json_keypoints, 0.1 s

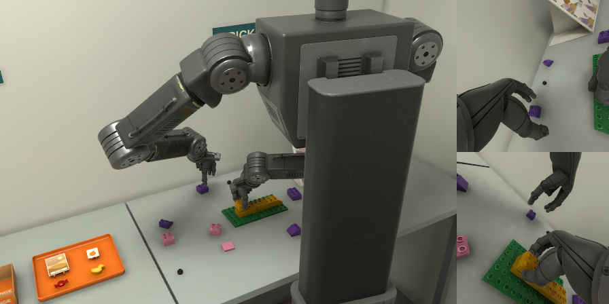R 334 119 46, 1 -2 -100, 98 19 0, 26, tips 12 19 104, 20 57 105, 6 58 105, -8 35 47, -18 35 43. L 442 199 92, 0 -1 -100, -87 48 0, 54, tips 12 -6 105, 20 -72 106, 5 -73 105, -8 -34 56, -18 -33 50. Base. Camera -761 405 817, 86 -20 -46, -24 -97 -3
{"right": {"points": [333.4, 121.9, 166.0, 311.8, 115.0, 45.9, 356.6, 123.7, 46.0], "thumb": [12.0, 19.2, 104.2], "index": [19.8, 57.1, 105.3], "middle": [5.6, 57.7, 104.8], "ring": [-8.2, 35.5, 46.7], "little": [-18.4, 35.1, 42.6]}, "left": {"points": [442.3, 200.0, 212.2, 409.8, 217.3, 92.0, 474.8, 181.3, 92.3], "thumb": [12.3, -5.8, 104.5], "index": [19.7, -72.4, 105.7], "middle": [5.3, -73.0, 105.5], "ring": [-8.2, -33.5, 55.9], "little": [-18.0, -33.1, 50.3]}, "base": [0.0, 0.0, 0.000]}

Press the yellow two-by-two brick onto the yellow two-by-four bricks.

{"right": {"points": [334.3, 121.8, 160.4, 319.8, 116.3, 40.4, 350.3, 122.2, 40.4], "thumb": [15.5, 49.8, 92.3], "index": [17.7, 40.3, 99.4], "middle": [4.7, 42.7, 98.8], "ring": [-8.2, 35.6, 46.5], "little": [-18.1, 35.1, 42.6]}, "left": {"points": [442.5, 200.1, 212.1, 410.0, 217.4, 92.0, 474.9, 181.4, 92.2], "thumb": [12.1, -6.1, 104.5], "index": [19.7, -72.5, 105.7], "middle": [5.8, -73.3, 105.5], "ring": [-8.2, -33.5, 56.0], "little": [-17.8, -33.2, 50.4]}, "base": [0.1, 0.1, 0.000]}
